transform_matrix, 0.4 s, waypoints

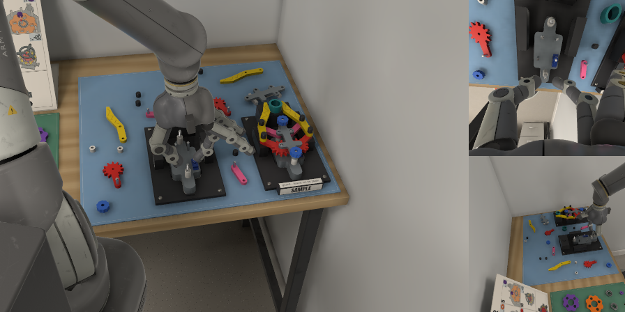R 464 -99 894, 2 -5 -100, 42 -91 5, 20, tips 0 -23 176, 30 120 162, 0 21 178, -30 121 159. Base. Camera -275 -259 1658, 70 6 -71, 14 -99 5
matrix: 0.908 0.418 0.023 0.464 0.419 -0.907 -0.048 -0.099 0.000 0.053 -0.999 0.894; gripper: 0.020; thumb: 0.000 -0.023 0.176; index: 0.030 0.120 0.162; middle: 0.000 0.021 0.178; ring: -0.030 0.121 0.159
base: 0.000 0.000 0.000

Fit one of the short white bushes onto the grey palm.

matrix: 0.908 0.418 0.023 0.463 0.418 -0.907 -0.040 -0.099 0.004 0.046 -0.999 0.913; thumb: 0.000 -0.024 0.176; index: 0.030 0.124 0.158; ring: -0.030 0.125 0.157
